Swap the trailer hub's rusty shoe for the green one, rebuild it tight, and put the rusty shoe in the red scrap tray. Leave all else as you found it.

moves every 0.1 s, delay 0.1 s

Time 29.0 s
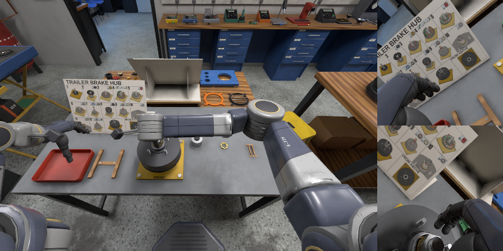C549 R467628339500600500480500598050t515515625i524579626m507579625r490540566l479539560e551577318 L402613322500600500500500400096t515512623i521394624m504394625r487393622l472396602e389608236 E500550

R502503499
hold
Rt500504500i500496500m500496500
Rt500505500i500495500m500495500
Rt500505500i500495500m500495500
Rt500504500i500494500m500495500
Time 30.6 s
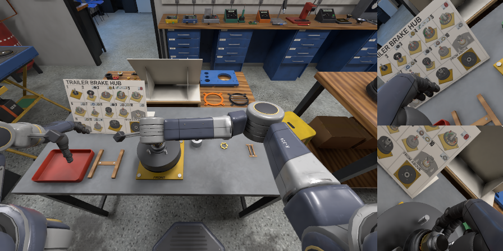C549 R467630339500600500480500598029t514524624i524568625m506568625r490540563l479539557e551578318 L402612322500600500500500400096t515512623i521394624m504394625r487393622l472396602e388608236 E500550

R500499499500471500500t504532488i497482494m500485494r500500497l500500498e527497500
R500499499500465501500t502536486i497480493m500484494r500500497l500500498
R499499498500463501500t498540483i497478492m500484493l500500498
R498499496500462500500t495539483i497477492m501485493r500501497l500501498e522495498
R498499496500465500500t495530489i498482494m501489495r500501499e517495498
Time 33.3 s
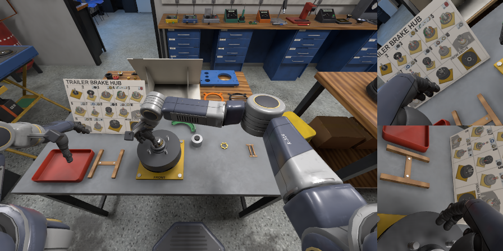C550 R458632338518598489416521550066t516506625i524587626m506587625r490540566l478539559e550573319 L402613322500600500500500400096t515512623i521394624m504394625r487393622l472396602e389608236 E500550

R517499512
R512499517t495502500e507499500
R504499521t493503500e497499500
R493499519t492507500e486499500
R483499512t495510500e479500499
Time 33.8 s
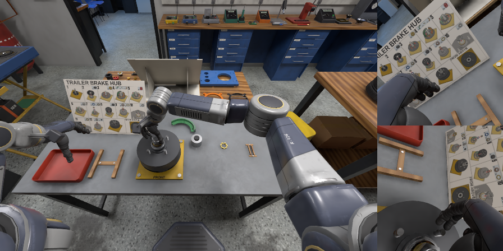C549 R462633345518598489416521550073t516499624i524587626m506588625r490540566l478539559e551573319 L402612323500600500500500400096t515512623i521394624m504394625r487393622l472396602e388608236 E500550

R480498501t499510500e478499499
R481498490t504509500e482498499
R489498481t507506501
R498499476t509501501
R510500479t509495501
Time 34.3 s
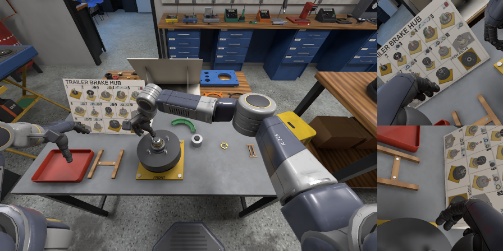C550 R454632345518598490416521550057t508515623i524587626m506587625r490540566l478539559e544572318 L402612322500600500500500400096t515512623i521394624m504394625r487393622l472396602e389608235 E500550

R519501485t507490501
R524501497t502486501
R523501508t497486500
R515500517t493489499
R505499522t491494499e497498500
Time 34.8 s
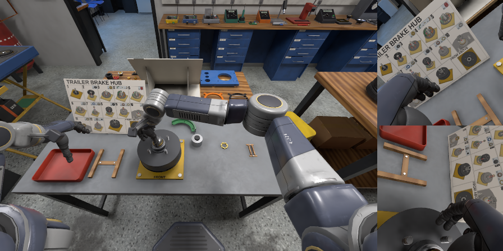C549 R461632341518598490416521550066t524506625i524587626m506587625r490540566l478539559e552573320 L402612323500600500500500400096t515512623i521394624m504394625r487393622l472396602e389608237 E500550

R493499519t490501500e486497500
R484499512t492505500e480499499
R480498500t496507500e478500499
R481498490t501508500e482499499
R488499481t506507501e493500499
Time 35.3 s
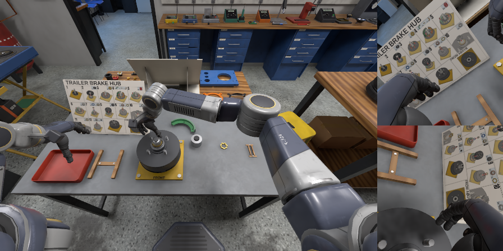C550 R457632348518598489416521550072t507501623i524587626m506587625r490540566l478539559e545572318 L402613322500600500500500400096t515512623i521394624m504394625r487393622l472396602e388608235 E500550

R497499475t511504502e502500500
R508500475t515499502e511501501
R517501480499501500500t515490502e516500502
R524502493t512482501
R525501508t503480500
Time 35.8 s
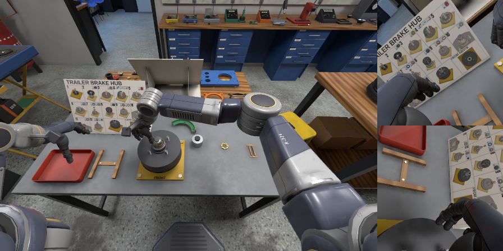C550 R457631339518598489415521549052t519521624i524587626m506587625r490540566l478539559e548571319 L402613322500600500500500400096t515512623i521394624m504394625r487393622l472396602e390608235 E500550

R517501518t498485499
R505501522t496491499
R492500518t495498500
R483499511t493503501
R479498500t494508501
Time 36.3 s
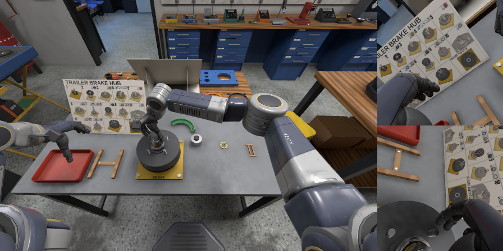C550 R461631347518598489416522550078t521494623i524587626m506587625r490540566l478539559e549572319 L402612323500600500500500400096t515512623i521394624m504394625r487393622l472396602e388608236 E500550

R479498489t499511501
R486499480t506512501e493497499
R494499475t513510502e502497500
R505499474t518507502e511500501
R513501476t524501503e515500502
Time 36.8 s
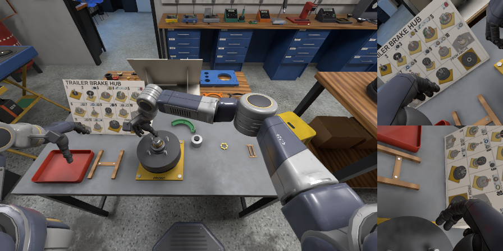C550 R455631344518598490415521549062t496510621i524587626m506587625r490540566l478539559e544572317 L402613322500600500500500400096t515512623i521394624m504394625r487393622l472396602e389608234 E500550

R518502485t528492503
R519503493t530482504
R514504501t530473504
R507505506t528466503
R497505505t525464501
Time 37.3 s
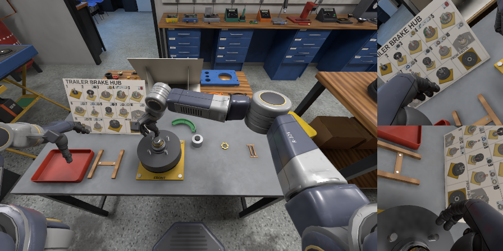C550 R462629345518598490416521549047t512525623i524587626m506587625r490540566l478539559e552571318 L402612322500600500500500400096t515512623i521394624m504394625r487393622l472396602e389608235 E500550

R486503501t521471497
R479500494t517485496
R477498486t514497498
R482496478t518505500e491495499
R488495472t522511501
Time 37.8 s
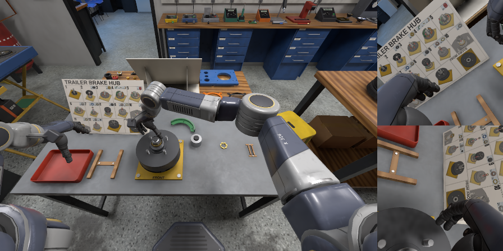C550 R456631347519598490415521549086t510486621i524587626m506587625r490540566l478539559e544571318 L401612322500600500500500400096t515512623i521394624m504394625r487393622l472396602e388607235 E500550

R496496471t525515501
R502496475t527518501
R508498491t516520500
R516501507t494508501
R514501516t486502502
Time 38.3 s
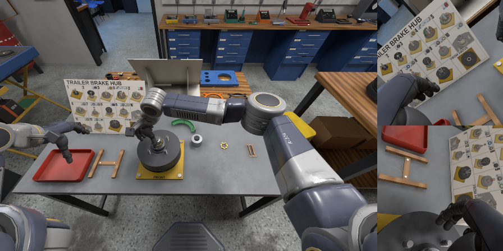C549 R461631341518598490416521549066t532506623i524587626m506587625r490540566l478539559e552572320 L402613323500600500500500400096t515512623i521394624m504394625r487393622l472396602e389608237 E500550

R507499520t490499502
R496499520t487503501
R484499514t488510501e480498499
R477499502t489514500e478495499
R477499490t496514500
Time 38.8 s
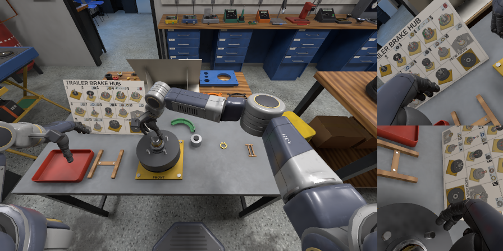C549 R459631348518598489416521550074t514498624i524587626m506587625r490540566l478539559e546572319 L401612323499600500500500400096t515512623i521394624m504394625r487393622l472396602e387608236 E500550

R485498480t502512501
R497498475t507506501
R510498477t509498501
R519499485t509491501
R523501496t506484501
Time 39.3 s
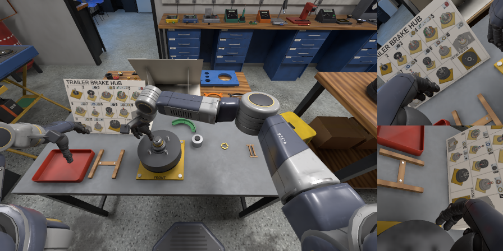C550 R456630340517598489416520550048t514525623i524587626m506587625r490540566l478539559e549571319 L402613322500600500500500400096t515512623i521394624m504394625r487393622l472396602e389608236 E500550

R525502506501500500500t500480501
R524501510503500504500t493482500e526501500
R521499507506500510500t490497500i500497500m500496500
R515496495507500512500t493501500i500496500m500495500
R508492485506499511500t498502500i500496500m500495500
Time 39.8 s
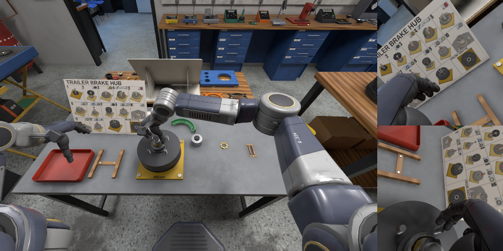C549 R465630342510599494415512551068t517503624i524587626m506587625r490540566l478539559e560572319 L402613323500600500500500400096t515512623i521394624m504394625r487393622l472396602e388608236 E500550

R503493487504499507500i500496500m500495500
R501497494501500502500t500502500i500500499m501500500
Rt500513500i499495500m500496500r500500499l501500499
R501500500t500504500i500498500m500499500r500500501l501500500
Rt500505500i500498500r500500501
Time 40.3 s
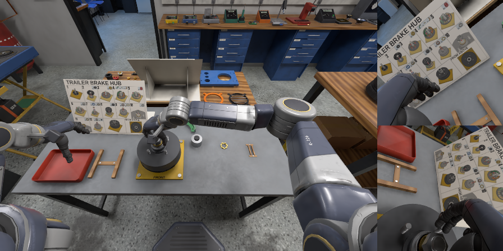C549 R467628339500600500414500551057t515509624i524581625m507581625r490540566l479539559e568574317 L402613323500600500500500400096t515512623i521394624m504394625r487393622l472396602e389608236 E500550

Rt500511499i500494499m500495499r500501500l500500499
Rt501524496i499488498m500488497r500500497l500500497
R502499498t500499500i500501500m500501500r501500500l500500501
Rt500491501r500500501
Rt500489501i501508501m500508502l500500502
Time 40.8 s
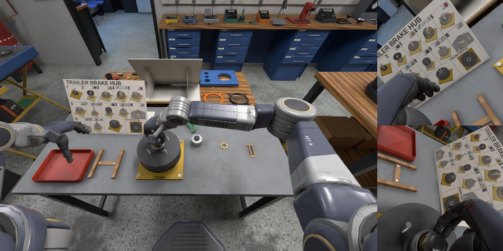C549 R467628338500600500414500551035t515523623i523573624m506573624r490540564l479539558e568574317 L402612322500600500500500400096t515512623i521394624m504394625r487393622l472396602e388608236 E500550

R500500499t500495501i500503501m500503501
Rt500499500
R496503497498500498500t500493500i500507500m500507500
R487508493496500493500
R480508494494500489500
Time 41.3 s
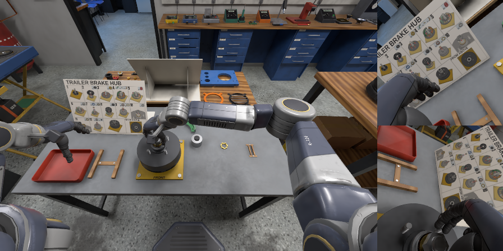C549 R465629338503600497414504551059t515510625i524584626m506584626r490540566l478539560e562574318 L402612322500600500500500400096t515512623i521394624m504394625r487393622l472396602e388608236 E500550

R479504499494500488500
R484500503495500491500
R494498506
R505498508e501498500
R514498510e509496501
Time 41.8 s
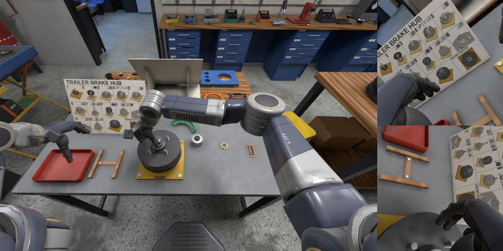C549 R458631338518598489416521550068t517504625i524587625m506587625r490540566l478539560e550572319 L402613322500600500500500400096t515512623i521394624m504394625r487393622l472396602e389608236 E500550

R515499515t496503500
R509500520t495504500
R499499521t493506500
R488499516t494510500
R481499506t498511500
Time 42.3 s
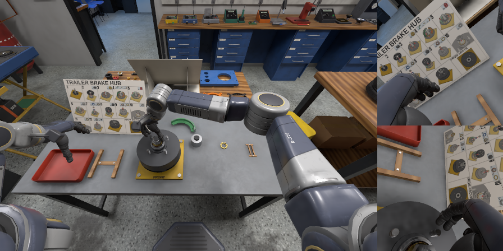C549 R461631347518598489416521550071t512501624i524587625m506587625r490540566l478539560e548572319 L402612323500600500500500400096t515512623i521394624m504394625r487393622l472396602e388608236 E500550

R479498495t502510500
R484498485t505508501
R494498478t508504501
R505499477t509498501e509498501
R515500482t508492501e515497502
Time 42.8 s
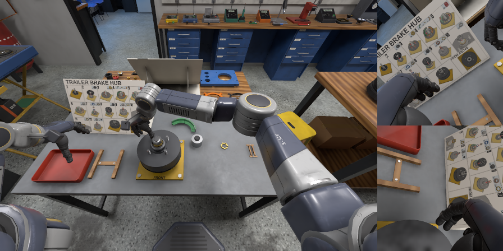C550 R454630343518598489416521549055t510517624i524587625m506587625r490540566l478539560e544571318 L402613322500600500500500400096t515512623i521394624m504394625r487393622l472396602e389608235 E500550

R521501491t504488501e517498502
R524500503t500486500
R519500513t495487499
R511500521t492491499
R500499521t490497500
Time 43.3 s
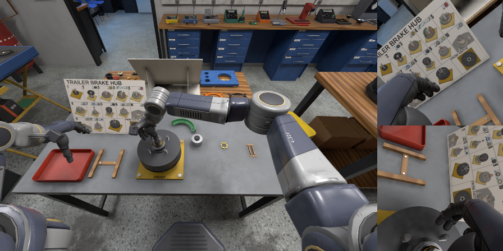C549 R462631343518598489416521550072t523501624i524587625m506587625r490540566l478539560e552571320 L402612323500600500500500400096t515512623i521394624m504394625r487393622l472396602e388608237 E500550

R488498517t490503500
R480498507t493506500
R479499495t498508500
R484499485t503508501
R492498478t509507501e497496500
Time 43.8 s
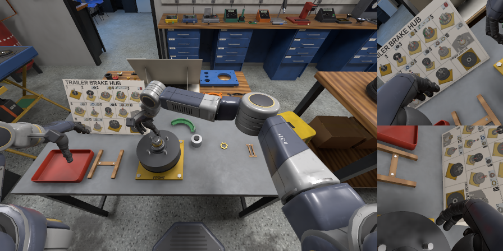C550 R456630348518598489416521550071t505501623i524587625m506587625r490540566l478539560e544571318 L402613322500600500500500400096t515512623i521394624m504394625r487393622l472396602e388608235 E500550

R502499475t514503502
R513500477t515496502
R522502487t514487502
R526502502t506484500
R524501510502501503500t500488499
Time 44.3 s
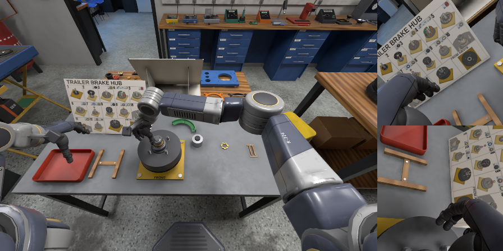C549 R458630339518598489416521549059t521514625i524587625m506587625r490540566l478539560e550571319 L402613322500600500500500400096t515512623i521394624m504394625r487393622l472396602e390608236 E500550

R521500509504500508500t496493499
R516498500506500511500t494501500i500495500m500495500e535505497
R510493488507500511500t494503501
R506491485506500509500t496503501i500495500m500495500
R503496491t498506501i500499500m500498500
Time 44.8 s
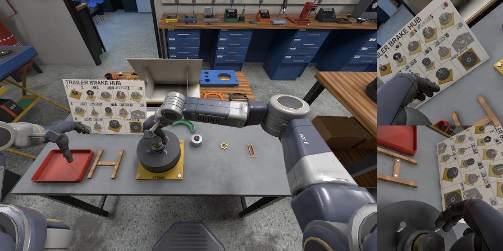C550 R466629340504600498414504551065t517504624i524583625m506583626r490540566l478539560e565573317 L402613322500600500500500400096t515512623i521394624m504394625r487393622l472396602e388608235 E500550

R502500497t500518499i499493499m500493498r500500498l501500498
Rt500506500i500498500m500498500r500500501l501500500
Rt500502499r500500501
R501499499t500498500r500500501l500500501
hold
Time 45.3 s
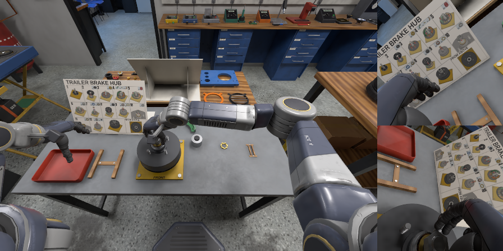C550 R467628339500600500414500551050t515514624i524579625m506579625r490540566l479539560e568574317 L402613322500600500500500400096t515512623i521394624m504394625r487393622l472396602e389608236 E500550

R501498498t500501500
hold
hold
hold
R501500500500501500500
R501501500500503500500t500504500i500496500m500495500
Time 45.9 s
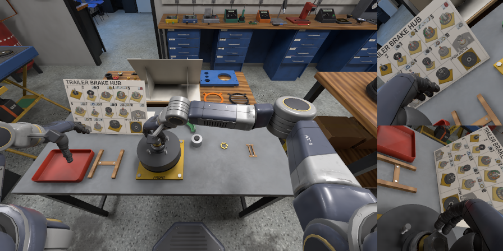C550 R467628339500600500414500551050t515514624i524579625m506579626r490540566l479539560e568574317 L402612322500600500500500400096t515512623i521394624m504394625r487393622l472396602e388608236 E500550

Rt500505500i500495500
Ri500495500m500495500
Rt500504500i500495500m500495500
Rt499504500i500495500m500495500
Ri500495500m500494500
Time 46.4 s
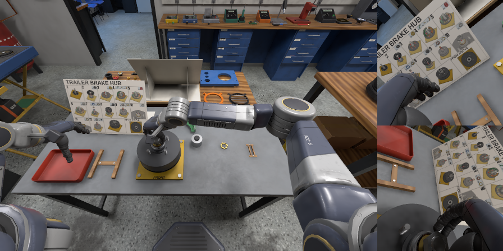C549 R467628339500600500415500553039t516519624i524573625m506573626r490540566l479539560e567574317 L402612322500600500500500400096t515512623i521394624m504394625r487393622l472396602e388608236 E500550

Rt500504500i500495500m500494500
Rt500499500i500494500m500499500
Rt500503500i500498500m500498499
Rt501509498i499497499m500496498r500500498l500500498
Rt501514497i499495498m500493497r500500497l501500497
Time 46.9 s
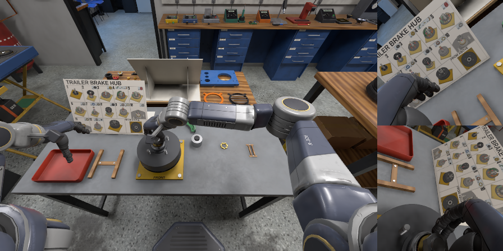C550 R467628339500600500415500553034t515520625i524568626m506569626r490540566l479539560e568574317 L402613322500600500500500400096t515512623i521394624m504394625r487393622l472396602e389608236 E500550

Rt501514497i499494498r500500497
Ri499492498m500492498r500500497l501501497
R501495499r500500497
R501491498r500500497l500500498
R501488498r500500497l500500498
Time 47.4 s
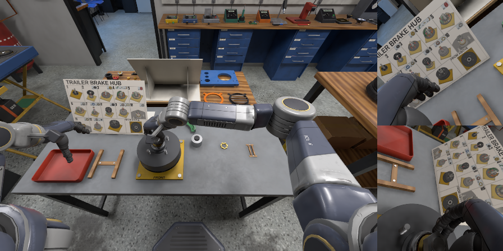C550 R467627339500600500415500553031t515522624i524568625m507568626r490540561l479540555e568573317 L402612322500600500500500400096t515512623i521394624m504394625r487393622l472396602e389608236 E500550

R501485499
R501482499t501514497r500501497l500501498
R501481499e501490501
R501487499e500490501
Ri500493498r500501499l500501498e501497500
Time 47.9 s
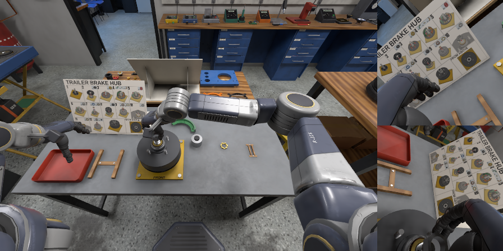C549 R467620339500600500415500553031t515522624i523568625m507568626r490541558l479541553e568570318 L402612322500600500500500400096t515512623i521394624m504394625r487393622l472396602e388608236 E500550

R501499499
hold
Ri499494499r499501499
hold
R501500499
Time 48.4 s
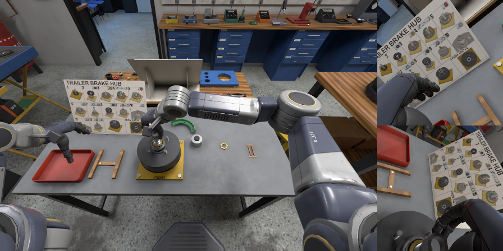C550 R467619339500600500415500553031t515522624i524568625m507568626r490542556l478542551e568569318 L402613322500600500500500400096t515512623i521394624m504394625r487393622l472396602e389608236 E500550

hold
hold
hold
R513499495
R526499490
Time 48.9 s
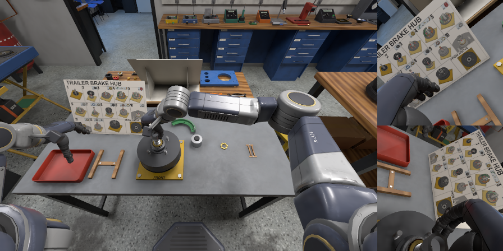C550 R467619338500600500415500553031t515522624i524568625m507568626r490542556l478542551e568569318 L402613322500600500500500400096t515512623i521394624m504394625r487393622l472396602e389608236 E500550

R539501486e538502489
R548504483e547503483
R551509482e547506478
R550514482e546509473
R547520482e544511469
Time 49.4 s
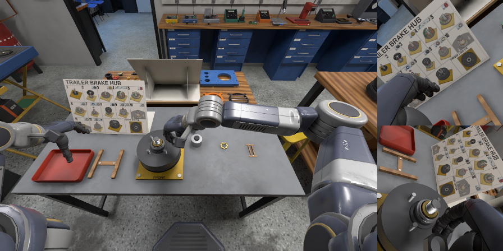C549 R490622330500600500416500553031t515522624i524568625m507568626r490542556l478542551e589571310 L402612322500600500500500400096t515512623i521394624m504394625r487393622l472396602e388608236 E500550

R545525483e541513465
R543529484e538514462
R542530485e534511460
R542530485e531507458
R542531485e527504457
